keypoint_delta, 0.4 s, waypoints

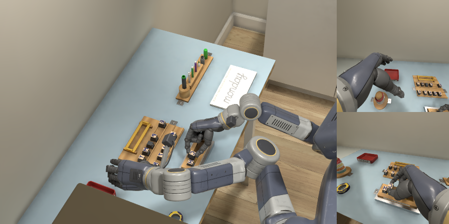R -14 1472 1058, -38 78 -49, -89 -16 43, 6, tips 15 31 124, 16 60 125, 7 44 63, -10 42 56, -22 41 51. L -172 1254 860, -6 77 64, 99 13 -6, 96, tips 15 12 123, 21 -106 124, 4 -106 125, -13 -107 122, -28 -104 102. Camera 1545, -5 77 64, 100 6 0

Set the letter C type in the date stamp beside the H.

R501503499496500503506502498t502511497i502491497m500501500r499501499l500500500 L500500500500500501500500501
